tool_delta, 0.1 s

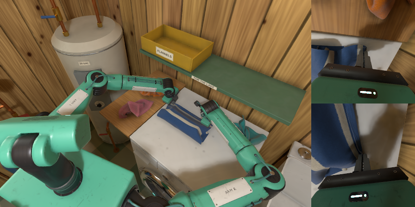R 295 876 611, 23 94 25, 61 -34 71, 3. L 90 874 780, 22 94 26, 61 -34 71, 3. Base. Camera 899, -2 75 66, 100 3 0

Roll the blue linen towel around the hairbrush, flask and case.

R501500501500500500527 L501500500500500500527 B500500500
